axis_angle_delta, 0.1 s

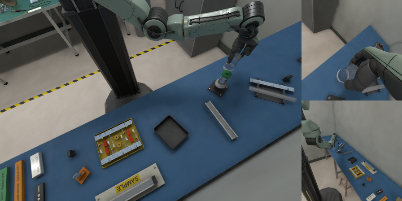R 299 684 125, 13 -14 -98, -37 91 -18, 48, tips 20 22 149, 31 89 150, 8 88 150, -14 51 67. Camera 736 188 689, -48 2 -88, 22 97 -9

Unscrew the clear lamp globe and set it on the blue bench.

position: 0.1 0.0 -3.2; rotation: 0.73 -0.45 0.52 0.5; gripper: 3.3; thumb: 0.1 1.8 -0.3; index: -0.1 -0.9 -0.1; middle: 0.0 -0.7 -0.2; ring: 0.0 0.0 0.0
